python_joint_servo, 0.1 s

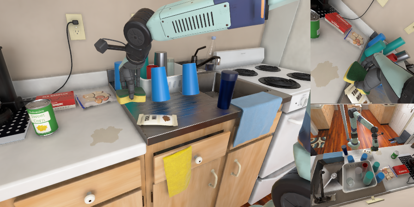R joints 41 9 30 93 -31 50 46, 525 -175 138, 0 0 -100, 71 -70 0, 41, tips 17 13 125, 21 70 126, 4 68 126, -13 65 122, -28 64 109. Camera 251 313 362, 30 -85 -44, -94 -34 0
arm.servo_j([0.716, 0.165, 0.529, 1.627, -0.542, 0.871, 0.808])
arm.gripper.move(0.041)
arm.move_thumb(0.017, 0.013, 0.125)
arm.move_index(0.021, 0.070, 0.126)
arm.move_middle(0.004, 0.068, 0.126)
arm.move_ring(-0.013, 0.065, 0.122)
arm.move_little(-0.028, 0.064, 0.109)

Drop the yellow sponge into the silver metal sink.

arm.servo_j([0.752, 0.124, 0.524, 1.627, -0.481, 0.888, 0.734])
arm.gripper.move(0.026)
arm.move_thumb(0.015, 0.021, 0.124)
arm.move_index(0.021, 0.067, 0.125)
arm.move_middle(0.004, 0.066, 0.125)
arm.move_ring(-0.012, 0.062, 0.122)
arm.move_little(-0.027, 0.065, 0.109)
